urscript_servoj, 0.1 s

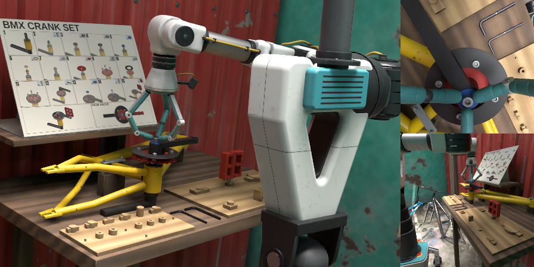R joints 92 30 -81 110 91 -98 -51, 550 -38 152, 0 0 -100, -66 75 0, 16, tips 0 -14 168, 12 7 167, -13 7 167. Torso joints 309. Base. Camera -675 800 531, 76 -61 -22, -60 -79 11
servoj([1.6063, 0.5219, -1.4063, 1.9265, 1.5923, -1.7186, -0.8839])
rq_move(232)
set_thumb([0.000, -0.014, 0.168])
set_index([0.012, 0.007, 0.167])
set_middle([-0.013, 0.007, 0.167])
set_torso([0.309])
set_base([0.000, 0.000, 0.0000])

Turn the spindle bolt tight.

servoj([1.6036, 0.5215, -1.4045, 1.9318, 1.5857, -1.7219, -1.4638])
set_index([0.013, 0.007, 0.167])
set_middle([-0.012, 0.007, 0.167])
set_base([0.000, 0.000, 0.0001])
